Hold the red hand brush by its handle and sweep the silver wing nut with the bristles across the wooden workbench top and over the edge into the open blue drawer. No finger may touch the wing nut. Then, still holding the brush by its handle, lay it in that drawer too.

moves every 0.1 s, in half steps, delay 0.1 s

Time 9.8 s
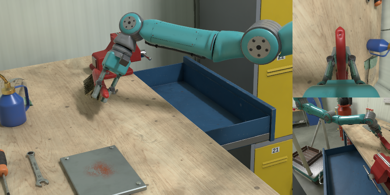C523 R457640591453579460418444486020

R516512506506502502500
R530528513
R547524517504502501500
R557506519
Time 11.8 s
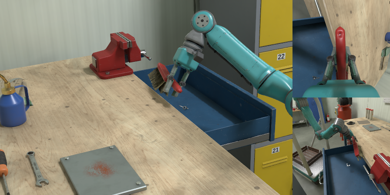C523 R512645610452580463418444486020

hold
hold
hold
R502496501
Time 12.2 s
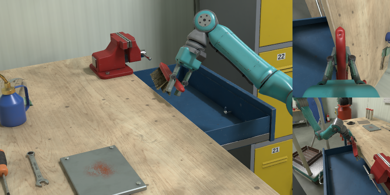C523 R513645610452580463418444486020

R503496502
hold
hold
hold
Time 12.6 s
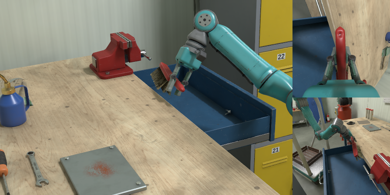C523 R513645610452580463418444486020

hold
R503496507503510499500
R504496515502522497500
R506496523502534494500
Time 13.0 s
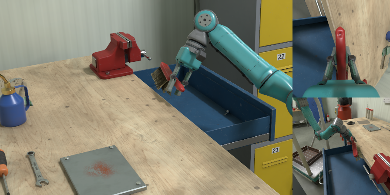C523 R513645611452580463418445487020

R506496530502544489500
R506496535501548488500
R507496536501550488500
R508496534498550489500
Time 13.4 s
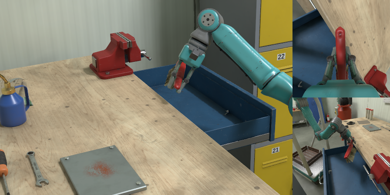C523 R514645618449583480414451516020

R508494534498550489500
R508496534498550489500
R508496534495550489500
R507496533494550491500
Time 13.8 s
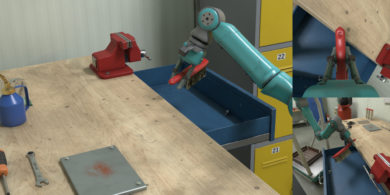C523 R516645626451587497424459550020

R508496534494550491500
R508496534494550491500
R508496534491550492500
R508496534490550493500
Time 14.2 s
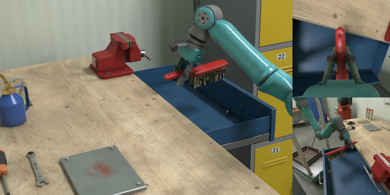C523 R517645634458590509447468578020

R508496534492550494500
R510500533491550496500
R509502530488550497500
R509508530488550497500
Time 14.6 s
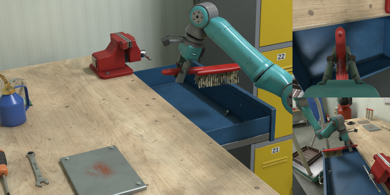C523 R519646642466593516481476595020

R508514527489550498500
R508524524488550499500
R507536522489550502500
R504558515489548502500
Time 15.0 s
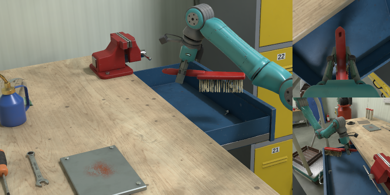C523 R520650648473595519520486597020

R504580508491544503500
R503590502491542503500
R504590498492538504500
R502574497493530503500
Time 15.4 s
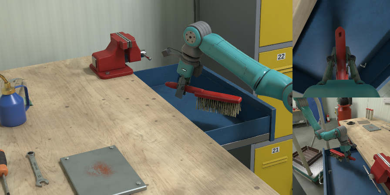C523 R521667650477595520553495585020

R502556497494522501500
R501536498497512501500
R503524499
R504510498
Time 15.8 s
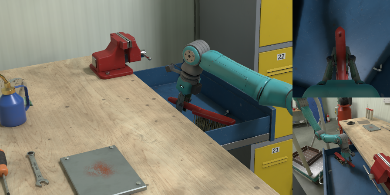C523 R521681650478595521567499574020

hold
hold
R501498498
R501498498499500502537
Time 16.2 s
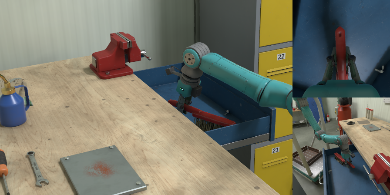C523 R521683650479595521567499574020

hold
hold
hold
hold
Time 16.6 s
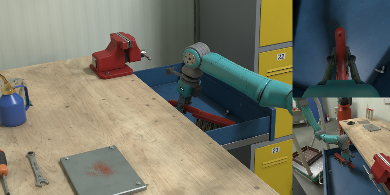C523 R521683650478595520567500574023

hold
hold
hold
R501494498
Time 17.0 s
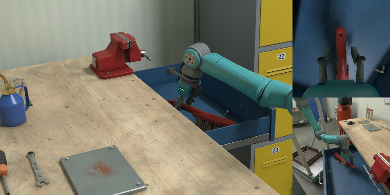C523 R521683650478595520567500574057

R504476498
R506452494
R508428491
R509412489
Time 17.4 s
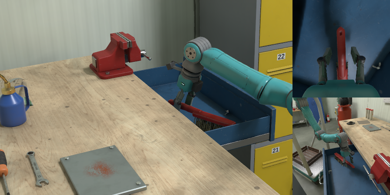C523 R522676649478595520567500574057

R511406491
R511410491
R507426493
R506448494
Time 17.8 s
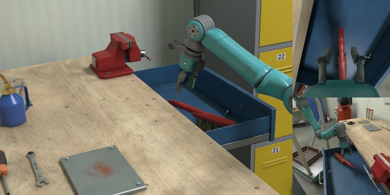C523 R524657647478595521567500574057

R505472496
hold
hold
hold
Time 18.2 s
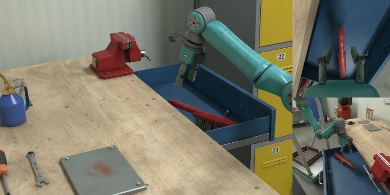C523 R524652647478595520567500574057

hold
hold
hold
hold
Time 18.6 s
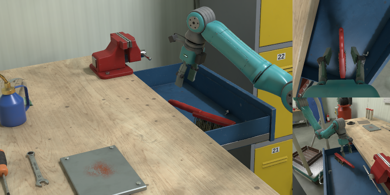C523 R524652647478595520567500574057

hold
hold
hold
hold
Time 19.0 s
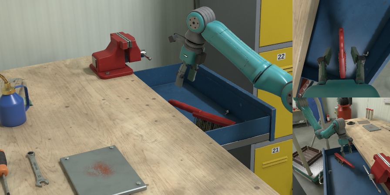C523 R524652647478595520567500574057

done
